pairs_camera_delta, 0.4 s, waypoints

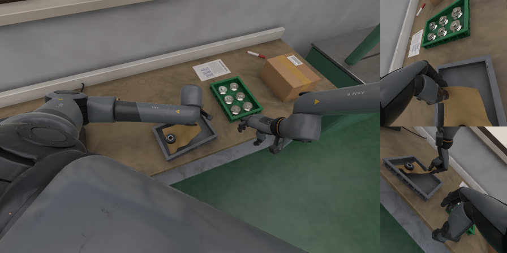R 237 36 650, -1 50 86, -56 -72 41, 60, tips 17 8 124, 27 85 125, 6 85 125, -16 85 121. L 8 -34 759, -29 62 73, -43 60 -67, 0, tips 13 -37 124, 24 -49 124, 6 -45 63, -14 -43 57. Camera 1545, 0 -51 -86

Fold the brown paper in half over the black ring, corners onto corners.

R: position x=+0 y=+0 z=+0 rotation rx=+0.1 ry=+0.7 rz=+0.6 grip=-1 thumb thumb_x=+0 thumb_y=+0 thumb_z=+0 index index_x=+0 index_y=+0 index_z=+0 middle middle_x=+0 middle_y=+0 middle_z=+0 ring ring_x=+0 ring_y=+0 ring_z=+0 | L: position x=+3 y=+0 z=+4 rotation rx=-1.5 ry=-2.2 rz=+1.3 grip=+1 thumb thumb_x=+5 thumb_y=-16 thumb_z=-5 index index_x=-1 index_y=+14 index_z=-6 middle middle_x=+0 middle_y=+0 middle_z=+0 ring ring_x=+0 ring_y=+0 ring_z=+0
